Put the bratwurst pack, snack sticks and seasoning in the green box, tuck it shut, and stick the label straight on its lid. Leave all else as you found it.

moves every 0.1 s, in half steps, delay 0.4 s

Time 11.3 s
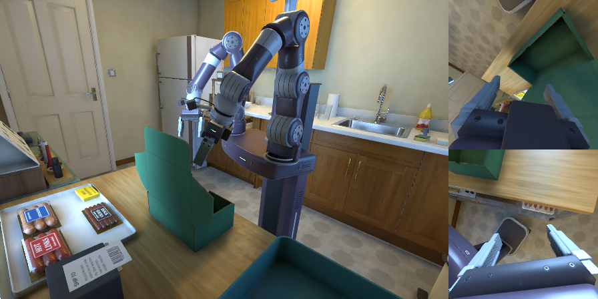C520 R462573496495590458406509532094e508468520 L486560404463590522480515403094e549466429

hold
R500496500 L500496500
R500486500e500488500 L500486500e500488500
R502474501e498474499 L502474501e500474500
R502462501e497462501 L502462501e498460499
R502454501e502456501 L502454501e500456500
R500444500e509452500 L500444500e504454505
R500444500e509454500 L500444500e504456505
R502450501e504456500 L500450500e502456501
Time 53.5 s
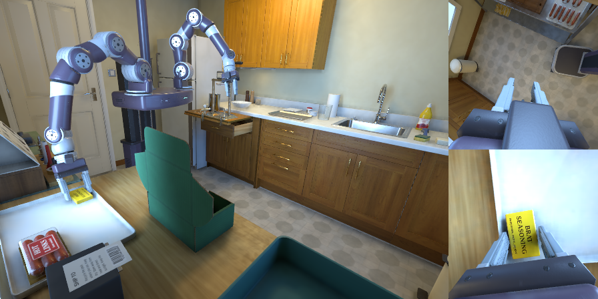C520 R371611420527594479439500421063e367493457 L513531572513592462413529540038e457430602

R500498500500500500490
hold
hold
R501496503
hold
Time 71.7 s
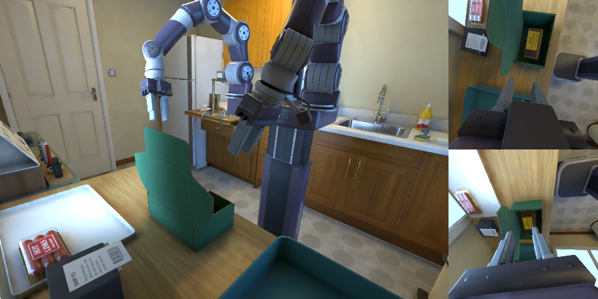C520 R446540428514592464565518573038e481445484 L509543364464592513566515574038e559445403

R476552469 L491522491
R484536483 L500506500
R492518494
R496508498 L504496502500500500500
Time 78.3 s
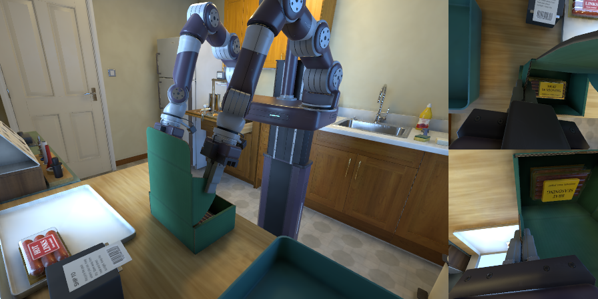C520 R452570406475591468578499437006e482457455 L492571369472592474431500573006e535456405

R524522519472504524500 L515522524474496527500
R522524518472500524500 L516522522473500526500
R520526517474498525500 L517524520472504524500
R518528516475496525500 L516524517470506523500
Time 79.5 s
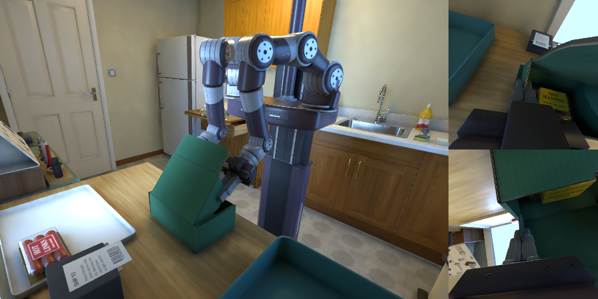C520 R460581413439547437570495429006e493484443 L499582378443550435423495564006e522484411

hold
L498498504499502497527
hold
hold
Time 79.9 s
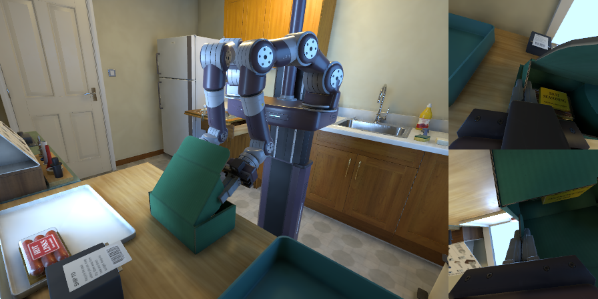C520 R461581413438546436570496429006e493487443 L499583379442548434424495564006e522487411

hold
L502498501499500497500
L511490508
L526476520
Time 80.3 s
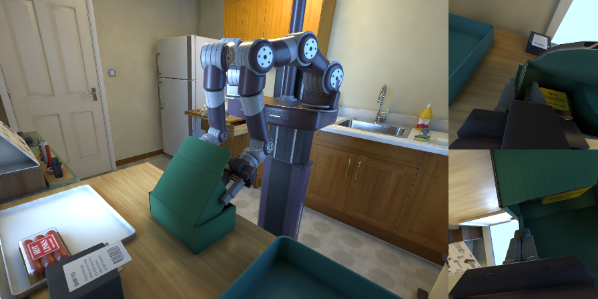C520 R461581413438545436570497429006e494487442 L499583379441548435424495565033e522487411

Re496498500 L533466531496506498500e512476511
L532462533491514495500
L527460530483526493500
L520462526476538490503
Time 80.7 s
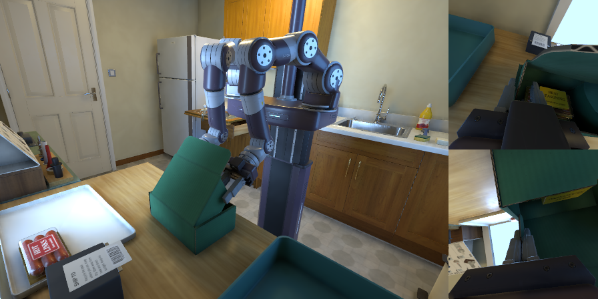C520 R461581413438545436571497429006e494487442 L500582380442548434424497565033e522486412

L515466524471544487500
L513466523468546488505
L513466523470548489500
L516466526471548487500
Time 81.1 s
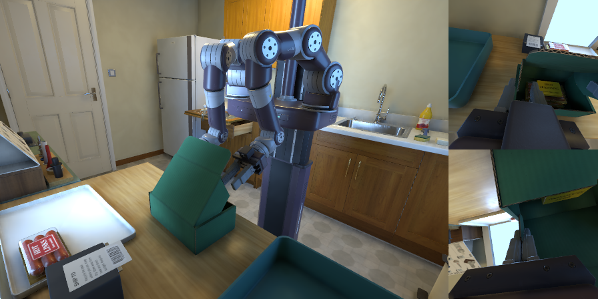C520 R461581413438545436571497429006e494488442 L506574387436546439433505574033e525482413

L516466526471548487500
L516466526470548489500
L516468526470548489500
L516470526471548487504
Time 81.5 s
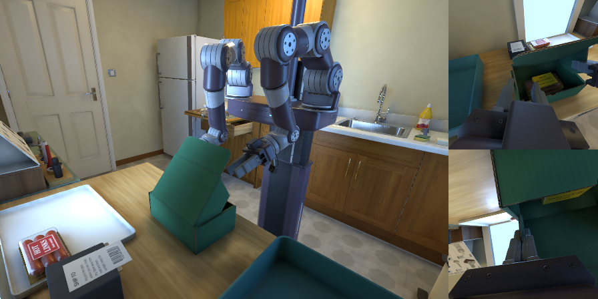C520 R461581413438545436571497429006e494488442 L509568391423542451458525587038e534480403

L515466528471548487500
L512460529471548487500
L497446528474548484500
L478430529479550480500
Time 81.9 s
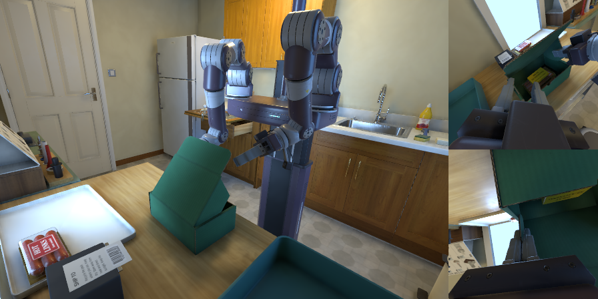C520 R461581413438545436570497429006e494488442 L512561396413541472494548587038e547474393

L454432528483546480500
L435448520484542483500
L437472512489530487500
L453496507495516493500
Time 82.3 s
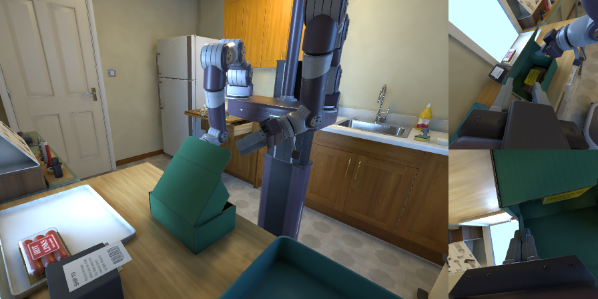C520 R461581413438545436570497429006e494488442 L513551402412547493527563573042e558459394

L473508504
L487506502
L496502503
hold
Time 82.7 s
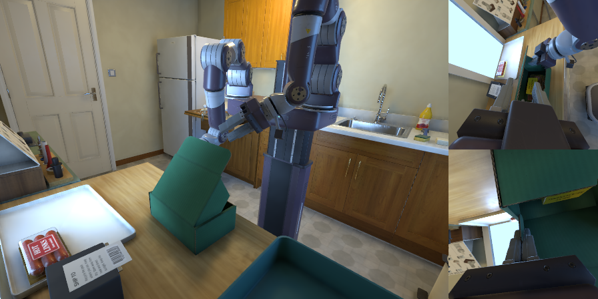C520 R461581413438545436571497429006e494488442 L502543405418556509550565558042e557442408

hold
L499500502
L488510501
L477520501499502502500
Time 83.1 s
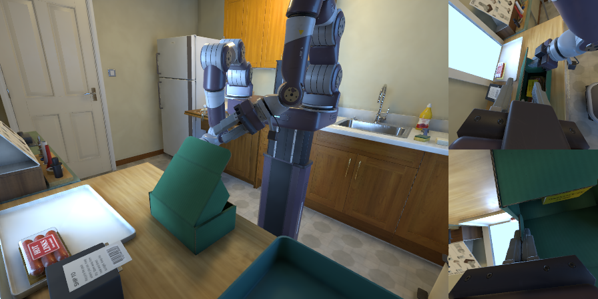C520 R461581413438545436571497429006e494488442 L498544406419557510552564556042e554443409

L468526501
L465526502497502501500
L465526502497502501500
L468526501
L472524501498500504500
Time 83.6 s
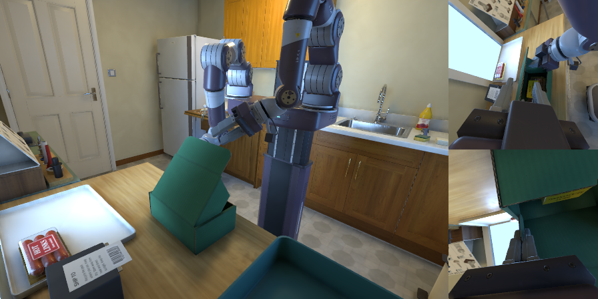C520 R461581413438545436571497429006e494487442 L496546406418557511552564556042e551445408

L478518502
L487510502
L496502503498500499500
L501500503
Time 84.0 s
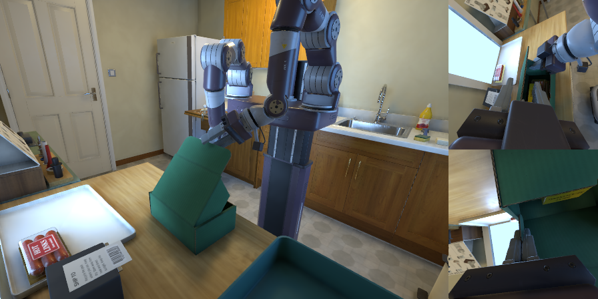C520 R461581413438545436571497429006e494487442 L489552406418556511553565555042e544451407

hold
hold
L502498501500500500460
L502498501500500500460
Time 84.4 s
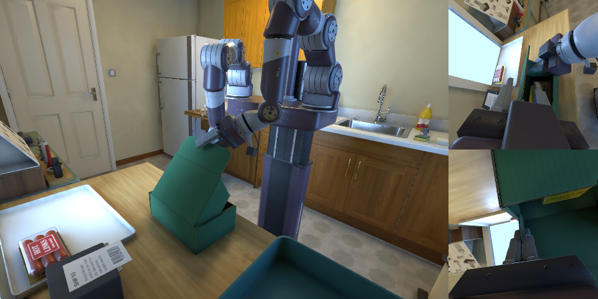C520 R461581413438545436571497429006e494487442 L485555406417555511552566554042e541454407

L501498503500500500472
hold
hold
hold
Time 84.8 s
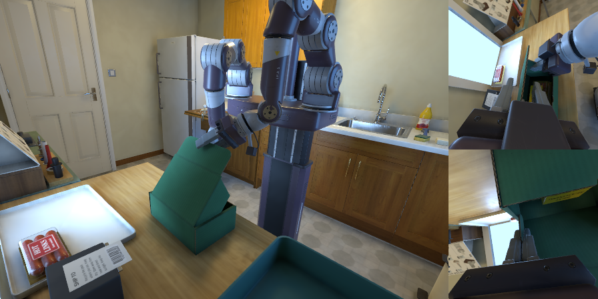C520 R461581413438545436571497429006e494487442 L485555406418556511552566554028e541454407

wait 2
R503504504501500498527 L501500503494500508500
R503500506 L503502504486500513500
R513484518 L504504505483500516500
R522468536503498499516 L504504505482500518500
R514456550505488507500 L504506505481500519500
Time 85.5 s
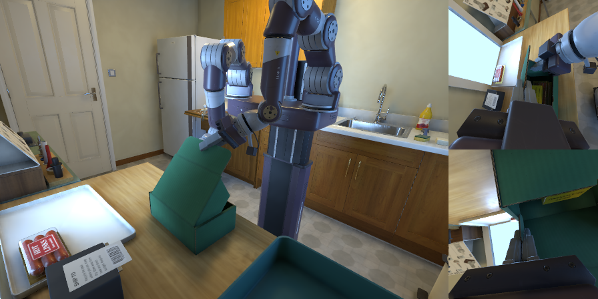C520 R461581413438545436571497429006e494487442 L485555406418556511552566554006e541454407

R496452554506474514527 L502506505480500521500
R475452557509462521500 L500506504478500520500
R459454553514454525518 L499504502478500520500
R447456536515450528500 L499506502477500522500
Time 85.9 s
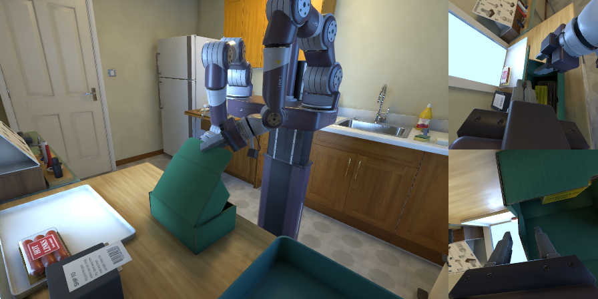C520 R463579417439546436571497430049e495485443 L486556406412548505545577546006e540459406

R442462512512446529500 L499508502477500522500e482558486
R436472480514446530500 L501508503477500522500
R432482458516446529500 L500508500477500522500
R430488440516446529500 L501508498476500524500
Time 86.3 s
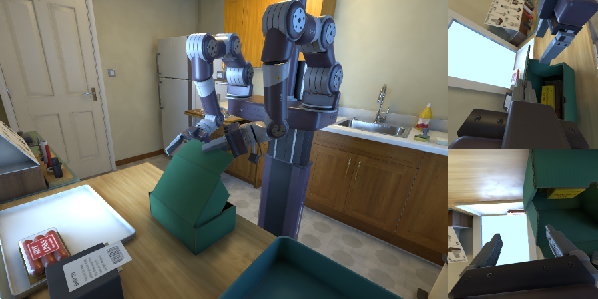C520 R460569428449545426585512449094e477479455 L486558407407536500534588534006e537468404

R428492431517446527500 L501508498476500524500
R435504421521448525500 L499508497477500522500
R449516412524450524500 L499508497477500522500
R474532407524456519500 L499508497479500523500
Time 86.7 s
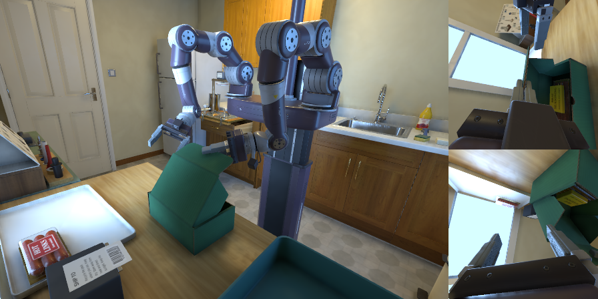C520 R447564425470545416593534485094e461470472 L486559407402521495520596520006e534479402

R494544404524464515500 L499510497479500523500
R515554406522472509500 L497508496478500520500
R529560411522476505500 L497508496478500520500
R538562414521480502500 L497508496480500521500
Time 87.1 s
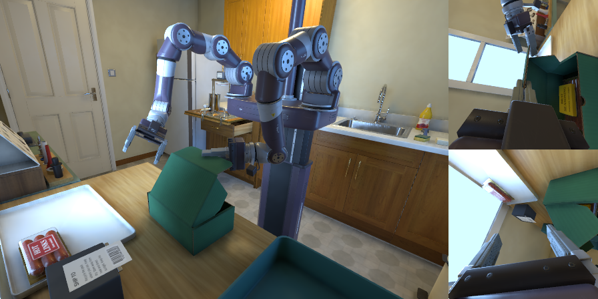C520 R434565408494553415584549525094e458470472 L485561406400505493505600504006e533491401

R539562417519482503500 L496508495481500519500
R541564422517486502500 L497508494481500519500
R540564433515488501500 L497506494481500519500
R534556457 L496506495482500518500e521538516
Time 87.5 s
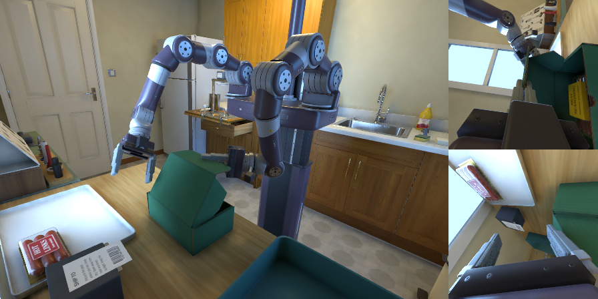C520 R436576389509566425572547551094e460482461 L485564406401489494490599489006e533502401

R527544478 L496504495484500514510
R517524493499500502500 L498502499491498509509e518522514
hold
L501500503500500500500
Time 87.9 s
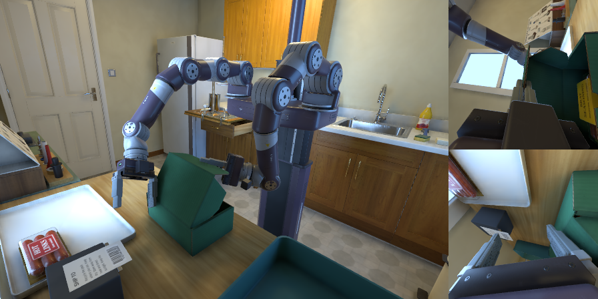C520 R445590373518575437565539565094e467501451 L484566404403474497476594475006e534512401

L500500500500500500503
R510506503495500504500 L498506499505500496500
R511504506492500507500 L497514496510500489508
R511502506491500509500 L497516496516500483500
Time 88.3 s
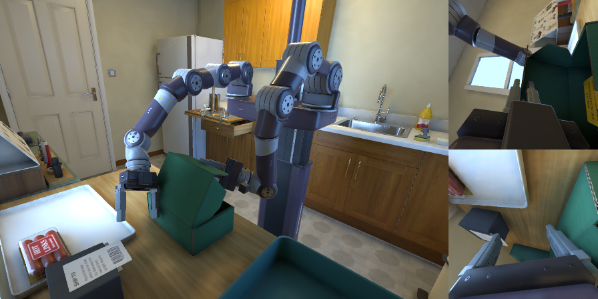C520 R447595370518576438564539566093e469508449 L483566404406467498469590468015e538517404

R506500505491500509500 L497512496521500482506
R505500503492500507500 L498512499525500477500
R505500503495500506500 L500512500527500474506
R504502505495500506500 L502514501529500470500
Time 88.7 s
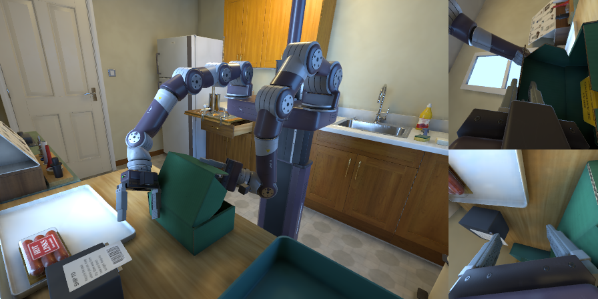C520 R448595370517575436563542565093e469506449 L483568403404471498472592471025e538516404

R504502505 L502514501530500468506
R506502505497500505500 L504516505532500469500
R506502505495500506500 L505516507531500471507
R506500505492500507500 L507518508529500470500
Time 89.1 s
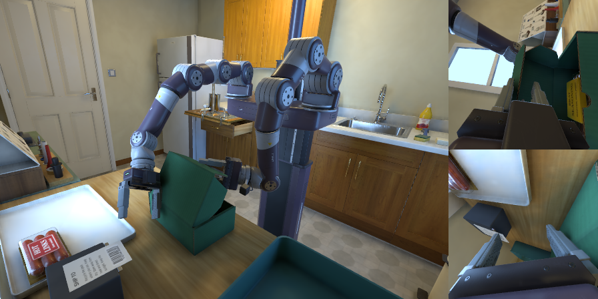C520 R448594370513572432561548563093e469503449 L482571403401486494487598487039e537510403

R504498505492500507500 L509520509529500470507
R507498504491498509500 L511522510529500470500
R506496505490500511500 L510522512529500470508
R506494505487500511500 L510522512528500472500
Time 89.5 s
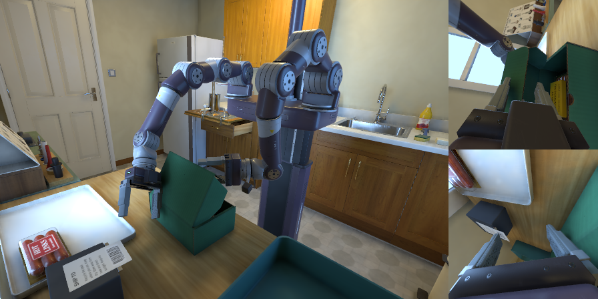C520 R448593370510571430559552561093e470502449 L483574404401508493507599508053e536501403

R505494503484500514500 L511524513526500475507
R504492505483500516500 L511528513523500478500
R506492505483500516500 L510528512519500481506
R507492508482500518500 L510526512516500483500
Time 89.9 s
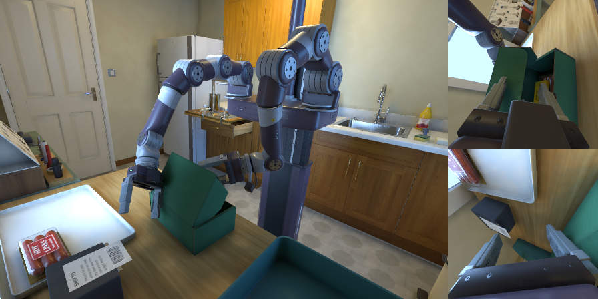C520 R448591370507567426556559558093e470500449 L485578406404528497526592527068e536493403

R507492508479500518500 L511526513512500486503
R507490508479502518500 L510528512510502489500
R509492509479502518500 L508530511508500493500
R511492510479500518500e502512496 L506530510505500496500
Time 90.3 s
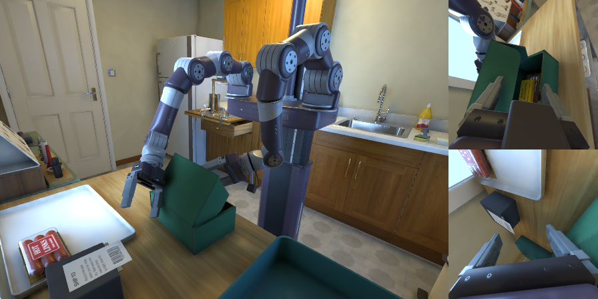C520 R448589370501559420549570552093e471498450 L487583408409542503539582541081e536490402

R512492511478500520500e500516496 L506530510503500495500
R513490514478500520500 L507530508
R513490514478502520500 L510530512501500498503
R514490516476500519500 L515516519500500500503
